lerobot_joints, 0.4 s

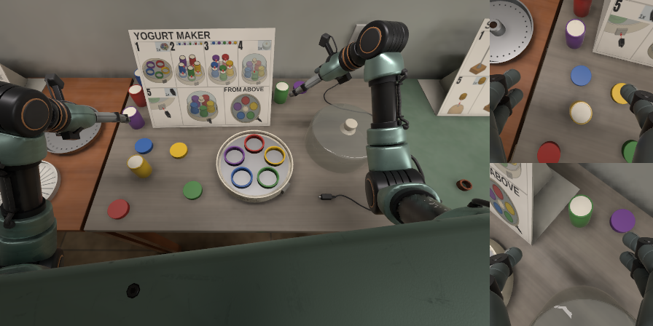R joints 28 20 99 39 -97 65, 616 -261 164, 45 33 -83, 59 -81 0, 109, tips 0 -64 146, 12 62 147, -12 62 147. L joints 13 29 134 25 -110 115, 493 310 207, 54 6 -84, 10 -99 0, 108, tips 0 63 146, 12 -62 147, -12 -62 147. Torso joints 746. Base. Camera 117 -8 638, 46 -6 -88, -12 -99 0
{"right_j1.pos": 28.3, "right_j2.pos": 19.5, "right_j3.pos": 99.0, "right_j4.pos": 39.2, "right_j5.pos": -96.9, "right_j6.pos": 64.6, "right_grip.pos": 86, "right_thumb_x.pos": 0.0, "right_thumb_y.pos": -63.6, "right_thumb_z.pos": 145.9, "right_index_x.pos": 11.5, "right_index_y.pos": 62.2, "right_index_z.pos": 147.0, "right_middle_x.pos": -11.5, "right_middle_y.pos": 62.2, "right_middle_z.pos": 147.0, "left_j1.pos": 13.0, "left_j2.pos": 28.9, "left_j3.pos": 134.3, "left_j4.pos": 25.3, "left_j5.pos": -110.4, "left_j6.pos": 114.7, "left_grip.pos": 86, "left_thumb_x.pos": 0.0, "left_thumb_y.pos": 63.2, "left_thumb_z.pos": 145.8, "left_index_x.pos": 11.5, "left_index_y.pos": -61.9, "left_index_z.pos": 146.9, "left_middle_x.pos": -11.5, "left_middle_y.pos": -61.9, "left_middle_z.pos": 146.9, "t1.pos": 745.9, "forward.pos": 0.0, "left.pos": 0.0, "turn_left.pos": 0.0}

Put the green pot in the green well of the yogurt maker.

{"right_j1.pos": 41.4, "right_j2.pos": 12.4, "right_j3.pos": 70.2, "right_j4.pos": 37.9, "right_j5.pos": -91.3, "right_j6.pos": 39.3, "right_grip.pos": 71, "right_thumb_x.pos": 0.0, "right_thumb_y.pos": -53.3, "right_thumb_z.pos": 145.7, "right_index_x.pos": 11.5, "right_index_y.pos": 51.6, "right_index_z.pos": 147.0, "right_middle_x.pos": -11.5, "right_middle_y.pos": 51.6, "right_middle_z.pos": 147.0, "left_j1.pos": 12.9, "left_j2.pos": 29.2, "left_j3.pos": 134.5, "left_j4.pos": 25.6, "left_j5.pos": -110.3, "left_j6.pos": 115.0, "left_grip.pos": 72, "left_thumb_x.pos": 0.0, "left_thumb_y.pos": 53.4, "left_thumb_z.pos": 146.0, "left_index_x.pos": 11.5, "left_index_y.pos": -51.4, "left_index_z.pos": 146.9, "left_middle_x.pos": -11.5, "left_middle_y.pos": -51.4, "left_middle_z.pos": 146.9, "t1.pos": 745.9, "forward.pos": 0.0, "left.pos": 0.0, "turn_left.pos": 0.0}
